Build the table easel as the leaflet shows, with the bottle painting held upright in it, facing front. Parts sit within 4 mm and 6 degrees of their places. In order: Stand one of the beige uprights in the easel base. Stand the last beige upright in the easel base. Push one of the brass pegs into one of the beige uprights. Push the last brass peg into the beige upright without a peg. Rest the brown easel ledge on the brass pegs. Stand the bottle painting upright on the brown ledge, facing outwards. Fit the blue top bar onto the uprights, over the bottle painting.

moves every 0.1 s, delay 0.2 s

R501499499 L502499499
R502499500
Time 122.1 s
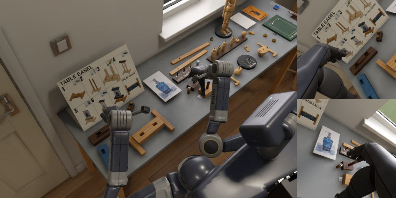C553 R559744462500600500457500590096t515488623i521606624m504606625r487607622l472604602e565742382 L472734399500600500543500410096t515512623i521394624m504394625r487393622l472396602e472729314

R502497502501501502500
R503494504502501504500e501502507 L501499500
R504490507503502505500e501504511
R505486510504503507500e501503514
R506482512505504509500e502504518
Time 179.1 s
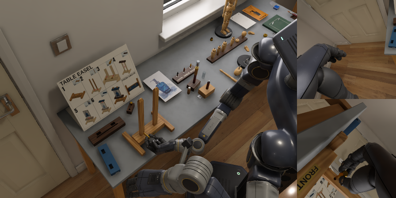C553 R503794418428500569432520429005t514535624i524555626m506555625r490543556l478542551e605769460 L504706326500600500598500479096t515512623i521394624m504394625r487393622l472396602e573701275

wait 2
R500499501
R499498502500501501500
R499498503500502501500
R498499503
R498499504500501500500
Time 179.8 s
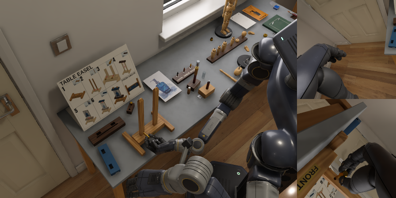C553 R503794419428499569432520430005t514535624i524555626m506555625r490543556l478542551e604769460 L504706326500600500598500479096t515512623i521394624m504394625r487393622l472396602e573701275

R498499504i497489496m500496499
R498499504
R498499505
R499499504
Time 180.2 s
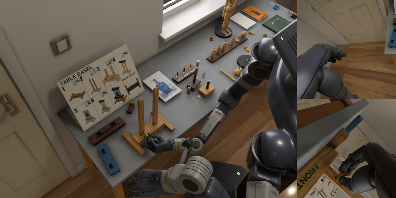C553 R501794420429499571431520431005t514535624i524555626m506555625r490543556l478542551e603769460 L504706326500600500598500479096t515512623i521394624m504394625r487393622l472396602e573701275

R500499502
hold
hold
hold
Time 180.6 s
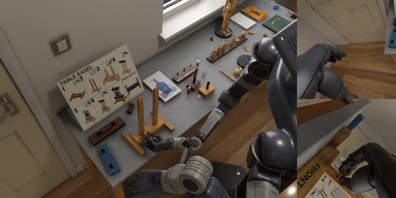C553 R500794421429499571431520431005t514535624i524555626m506556625r490543556l478542551e603769461 L504706326500600500598500479096t515512623i521394624m504394625r487393622l472396602e573701275

R500500502
R499500503
R498499505
R497499506
R496499506
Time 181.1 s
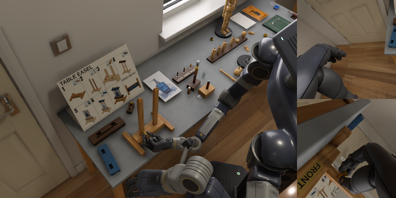C553 R500794421429499571431520431005t514535624i524555626m506556625r490543556l478542551e603769461 L504706326500600500598500479096t515512623i521394624m504394625r487393622l472396602e573701275

R496499506
R497499505
R499499504
hold
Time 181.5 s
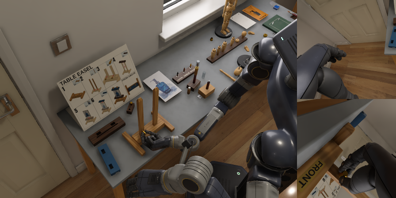C553 R498794424429499571431520431005t514535624i524555626m506556625r490543556l478542551e603769462 L504706326500600500598500479096t515512623i521394624m504394625r487393622l472396602e573701275

hold
hold
R500500502t503510497i498492497m500497499
Rt501503499i499497499m500499499
Rt500499500i500501500m500501500
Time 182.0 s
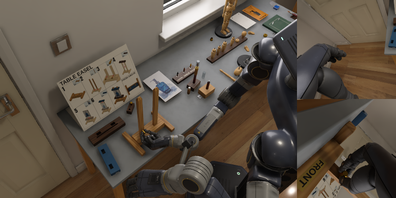C553 R497794424429499571431520431005t514535624i524555626m506555625r490543556l478542551e603769462 L504706326500600500598500479096t515512623i521394624m504394625r487393622l472396602e573701275

Rt500498500i500502500m500502500
Rt500497500i500503500m500504500
Rt500496500i500505500m500505500
Rt501490500i499516500m500512500r500498503l500498504
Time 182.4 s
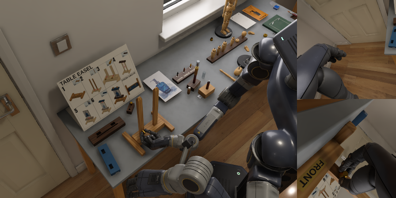C553 R497794425429499571431520431009t514533625i525556626m506557625r490543556l478542551e603769462 L504706326500600500598500479096t515512623i521394624m504394625r487393622l472396602e573701275

Rt501493500i499518499m500510500r500499503l500499503
Ri499516499m500506500r500498506l501498505
R501499500i500502500r500499503l501499503
R502499499i500496500r500500502
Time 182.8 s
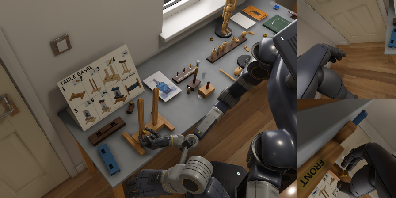C553 R497794425429499571431520431031t515524625i523572625m506569625r490542559l478540554e603769462 L504706326500600500598500479096t515512623i521394624m504394625r487393622l472396602e573701275

R504499498r500500502l500500502
R506499495i500497500
R509499491r500500502
R512499490r500500502l501500502
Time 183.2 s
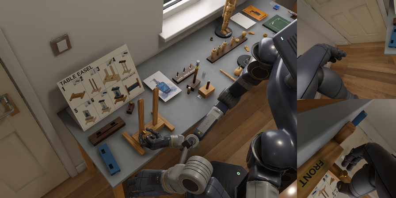C553 R498794424429499571431520431031t515524624i523570625m506569625r490541563l478539557e603769462 L504706326500600500598500479096t515512623i521394624m504394625r487393622l472396602e573701275

R511499491
R508499494
Rr500499501
hold
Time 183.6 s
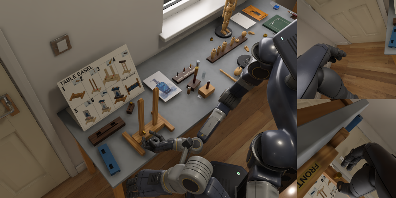C553 R502793420429499571431520431030t515524625i523569625m506569625r490541565l479539559e604769460 L504706326500600500598500479096t515512623i521394624m504394625r487393622l472396602e573701275

hold
R503494498
R506486495
R509474492
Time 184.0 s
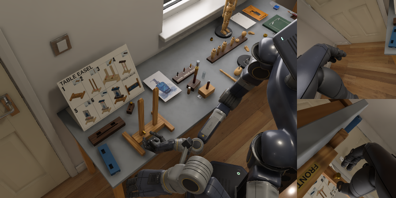C553 R502793419429499571431520431030t515524625i523569625m506569625r490540566l479539559e604769460 L504706326500600500598500479096t515512623i521394624m504394625r487393622l472396602e573701275

R510463491
R509454491
R507449494
R505447498
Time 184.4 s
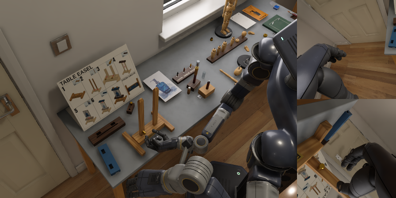C553 R506780415429499571431520431030t515524625i523569625m506569625r490540566l479539559e606770459 L504706326500600500598500479096t515512623i521394624m504394625r487393622l472396602e573701275

R502446500e478495504
R500446503e471492504
R498446506
R496447510
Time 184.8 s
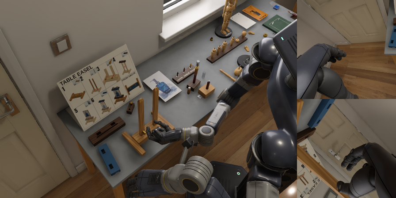C553 R507757414429499570431520431030t515524625i523569625m506569625r490540566l479539559e601769459 L504706326500600500598500479096t515512623i521394624m504394625r487393622l472396602e573701275

R495449513
R494454515497498501500
R493460516494496502500
R493468518490494503500
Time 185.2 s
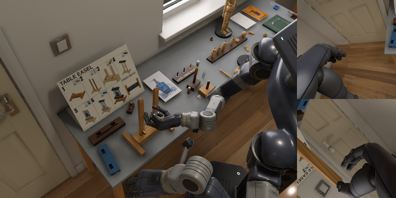C553 R504734418429500570431519430030t515524625i523569625m506569625r490540566l479539559e588764460 L504706326500600500598500479096t515512623i521394624m504394625r487393622l472396602e573701275

R494476518487492503500
R494480519486490503500
R494483521485489502500
R493487523485490500500
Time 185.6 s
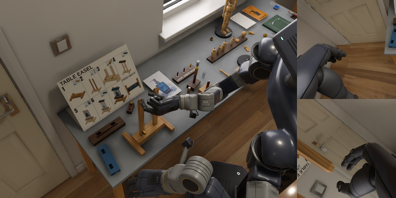C553 R500721425421508561439505421030t515524625i523569625m506569625r490540566l479539559e585762464 L504706326500600500598500479096t515512623i521394624m504394625r487393622l472396602e573701275

R491492525485490499500e508497521
R489497528485489497500e510496524
R489502529485489495500
R490506528485490493500
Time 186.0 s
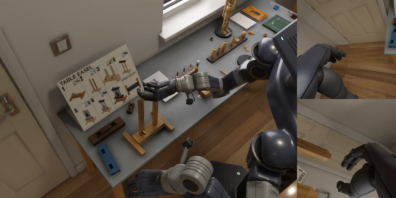C553 R496717435413521545452486413030t515524625i523569625m506569625r490540566l479539559e590762472 L504706326500600500598500479096t515512623i521394624m504394625r487393622l472396602e573701275

R491511527486491491500
R491514525487492490500
R491517524487493488500
R492519522488494487500
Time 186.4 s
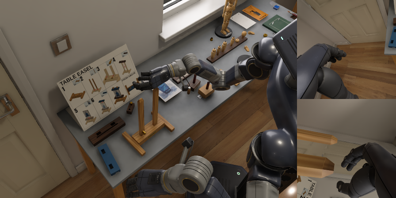C553 R491721447412539526462473412030t515524625i523569625m506569625r490540566l479539559e594760481 L504706326500600500598500479096t515512623i521394624m504394625r487393622l472396602e573701275

R493520520489496486500
R493520519490498485500
R493521517491499484500
R493521516492501483500
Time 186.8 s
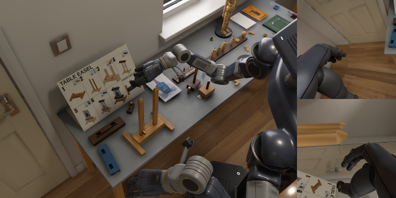C553 R487731456421560511462465414030t515524625i523569625m506569625r490540566l479539559e594756488 L504706326500600500598500479096t515512623i521394624m504394625r487393622l472396602e573701275

R494522515493503483500
R494522513494505483500
R495521513494506484500
R495520512495507484500
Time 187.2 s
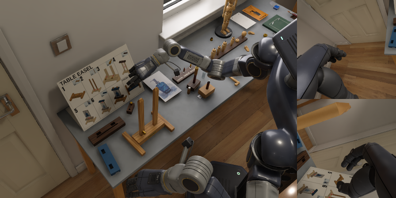C553 R484740462437577505453466419030t515524625i523569625m506569625r490540566l479539559e589751492 L504706326500600500598500479096t515512623i521394624m504394625r487393622l472396602e573701275

R495521511496508484500
R495521510497510485500
R496520509497511486500e489490503
R496520508497511486500
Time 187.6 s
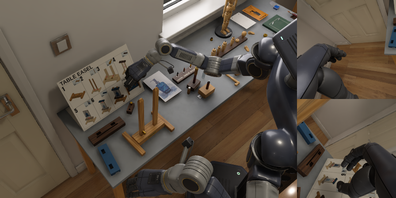C553 R482752467461592504435476428030t515524625i523569625m506569625r490540566l479539559e584747493 L504706326500600500598500479096t515512623i521394624m504394625r487393622l472396602e573701275

R496520508497512486500
R496520508498513487500
R497522507498513489500
R497528508499511491500
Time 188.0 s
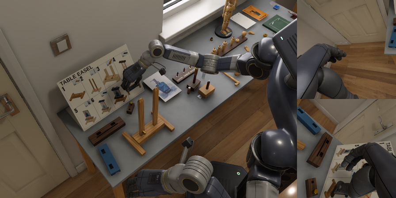C553 R480761471483598505419489443030t515524625i523569625m506569625r490540566l479539559e580743494 L504706326500600500598500479096t515512623i521394624m504394625r487393622l472396602e573701275

R497534509500508493500
R498538509500505496500
R499540508
R499535506
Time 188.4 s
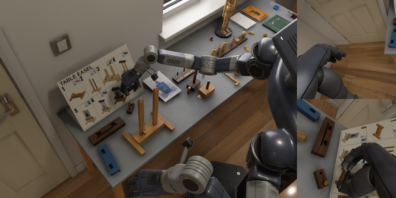C553 R479775475497600505410500456030t515524625i523569625m506569625r490540566l479539559e577743491 L504706326500600500598500479096t515512623i521394624m504394625r487393622l472396602e573701275

R500527504
R501518502e501502499
R501511501
R501505500
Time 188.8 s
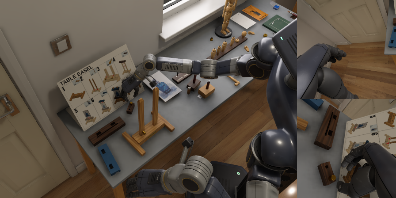C553 R478789477498600505410500456030t515524625i523569625m506569625r490540566l479539559e578747488 L504706326500600500598500479096t515512623i521394624m504394625r487393622l472396602e573701275

R501501500
hold
hold
hold
hold
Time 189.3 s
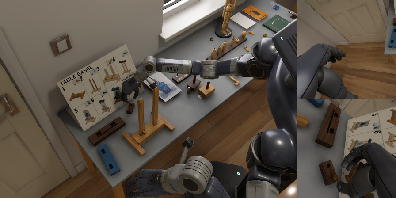C553 R478792477498600505410500456030t515524625i523569625m506569625r490540566l479539559e578747488 L504706326500600500598500479096t515512623i521394624m504394625r487393622l472396602e573701275

R501499499
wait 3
R501503500
R502507501
R502513501499501500500
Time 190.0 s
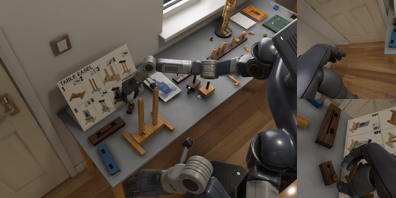C553 R478791477498600505410500456030t515524625i523569625m506569625r490540566l479539559e578747488 L504706326500600500598500479096t515512623i521394624m504394625r487393622l472396602e573701275

R501517501t500505500i500496500m500496500
R501517500500500500500m500495500
R501514500t500505500i500495500m500495500
R501509501t500505500i500495500m500495500
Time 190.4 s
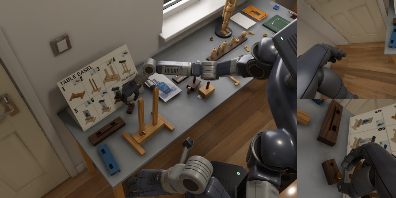C553 R478797477498600504410500457028t515525625i523568625m506568625r490540566l479539559e579748487 L504706326500600500598500479096t515512623i521394624m504394625r487393622l472396602e573701275

R502504501t500505500i500495500m500495500
R501501500t500505500i500495500m500495500
Rt500505500i500495500m500495500
R501499500t500505500i500495500m500495500
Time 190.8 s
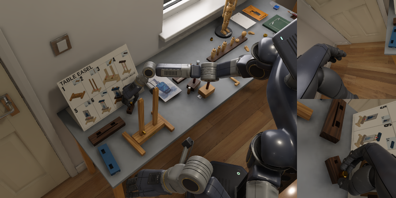C553 R478802477498600504410500457015t515532625i524562625m506561625r490540566l479539559e579749486 L504706326500600500598500479096t515512623i521394624m504394625r487393622l472396602e573701275

Rt500500499i500494500m500497500
Rt500506498i500498499m500498498
Rt501512496i499497498m499496497r500500497l500500498
Rt502517494i498496497m499494496
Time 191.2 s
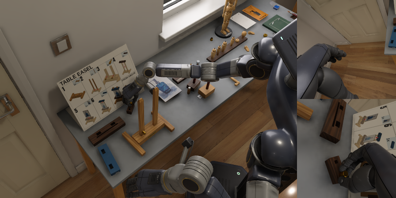C553 R478802477498600504410500457008t515534625i524557626m507557626r490540566l479539559e579749486 L504706326500600500598500479096t515512623i521394624m504394625r487393622l472396602e573701275

R501496500t502515495i498494497m500494497r500500497l501500497
R501492500t501513496i498492497m500494498r500500497
R501486501t501512496l501501498
R501481501r500500497l500500498
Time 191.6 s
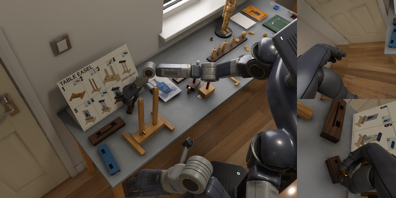C553 R478801477498600504410500457005t516537624i523558625m506556625r490540563l479539557e579749486 L504706326500600500598500479096t515512623i521394624m504394625r487393622l472396602e573701275

R501482501
R502486500r500501497l500500498
R501492500
R501497500r500501498l500501498
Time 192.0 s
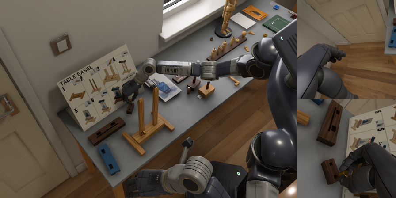C553 R478795477498600505410500457005t516537624i523558625m506556625r490540560l479539554e579748487 L504706326500600500598500479096t515512623i521394624m504394625r487393622l472396602e573701275

hold
hold
R505497501502500499500t500512496r500501499l500501499
R511494501505499498500
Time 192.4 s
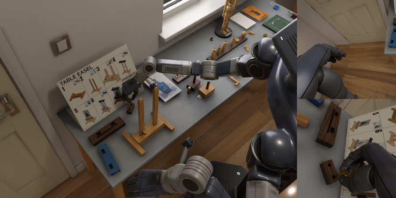C553 R478793477498600504410500457005t516537624i523558625m506556625r490541557l478540552e579748488 L504706326500600500598500479096t515512623i521394624m504394625r487393622l472396602e573701275

R519491502508498496500
R527490502511498494500r499501499e510500509
R532493502514498493500
R534497503515497493500
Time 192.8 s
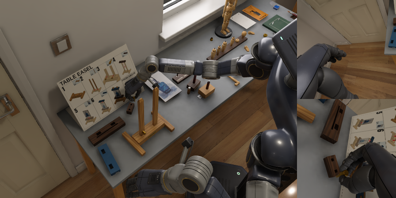C553 R484790478502599514411508455005t515537624i523558625m506556625r490542556l478541551e581748489 L504706326500600500598500479096t515512623i521394624m504394625r487393622l472396602e573701275

R533500503516497494500
R532502503517497494500
R532501501517496494500
R533499500517496495500
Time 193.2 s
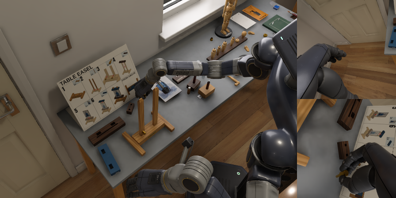C553 R499789480510592537414527456005t515537624i523558625m506556625r489542556l478541551e587750491 L504706326500600500598500479096t515512623i521394624m504394625r487393622l472396602e573701275

R532498499517496497500
R531498498517496498500e515505501
R528499496517495498500
R526500495517495499500
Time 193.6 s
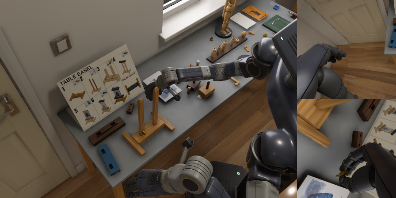C553 R513788481511579561418542460005t515537624i523558625m506556625r489542556l478541551e594754491 L504706326500600500598500479096t515512623i521394624m504394625r487393622l472396602e573701275

R523500492516495501500
R521499490516494502500
R520499487516493503500
R518500483515492504500
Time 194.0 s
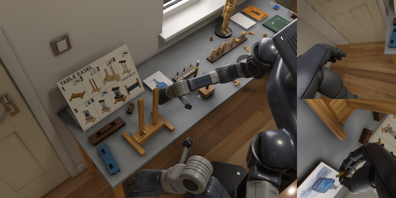C553 R523787479505561579421551466005t515537624i523558625m506556625r489542556l478541551e601756491 L504706326500600500598500479096t515512623i521394624m504394625r487393622l472396602e573701275

R515501480514492505500
R512502477513491506500
R510502474512490507500
R509503472512490508500
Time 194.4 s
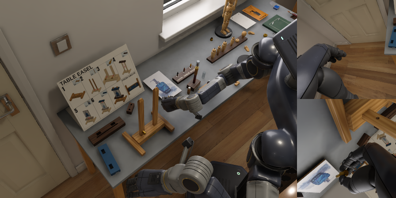C553 R530787471490541591421553468005t515537624i523558625m506556625r489542556l478541551e605758490 L504706326500600500598500479096t515512623i521394624m504394625r487393622l472396602e573701275

R507504470510489509500
R505505468509488510500
R503507466507488510500
R501509464505488511500
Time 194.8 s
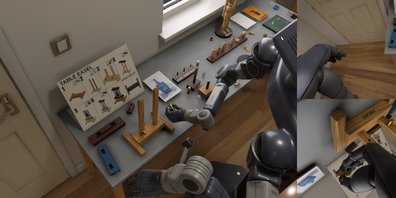C553 R532787458471523593420548463005t515537624i523558625m506556625r489542556l478541551e602758489 L504706326500600500598500479096t515512623i521394624m504394625r487393622l472396602e573701275

R500509465504487511500
R499508466503487511500
R498506469501487511500
R495505473500486511500
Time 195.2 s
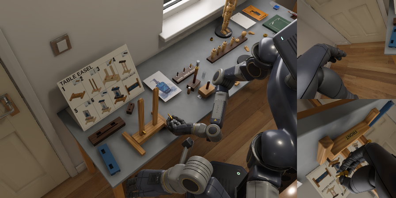C553 R532791442451509586421538451005t515537624i523558625m506556625r489542556l478541551e597760483 L504706326500600500598500479096t515512623i521394624m504394625r487393622l472396602e573701275

R489506483499487509500
R483507494499490507500
R481505504499493506500
R483502509499495504500
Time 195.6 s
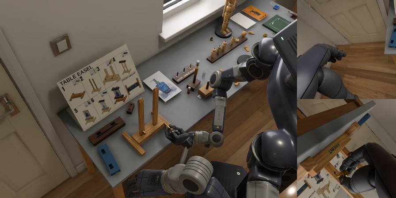C553 R527793431434501575427526436005t515537624i523558625m506556625r489542556l478541551e593760481 L504706326500600500598500479096t515512623i521394624m504394625r487393622l472396602e573701275

R488500509499496502500
R494499506499497501500
R499499503499499501500
R501499501
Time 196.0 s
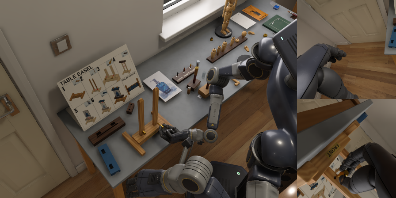C553 R520794434429498570431521431005t515537624i523558625m506556625r489542556l478541551e590756484 L504706326500600500598500479096t515512623i521394624m504394625r487393622l472396602e573701275

hold
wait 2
R500499501
R499499502501500501500
R499499503
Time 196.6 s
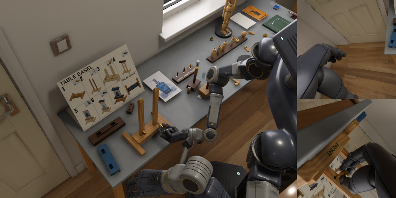C553 R520794434429498570431520430005t515537624i523558625m506556625r489542556l478541551e589756485 L504706326500600500598500479096t515512623i521394624m504394625r487393622l472396602e573701275

R498499504501500501500t499512496m500494497r500501500
R498500504
R498500504
R498499504
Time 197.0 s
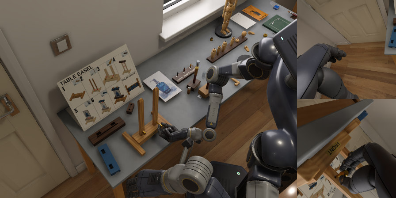C553 R518794435429496570431520431005t515537624i523558625m506556625r490543556l478541551e589755485 L504706326500600500598500479096t515512623i521394624m504394625r487393622l472396602e573701275

R498499505t500510497i499493498m500495498
R499500504t499508498i499494498m500496498
R500500503
Rt500509497
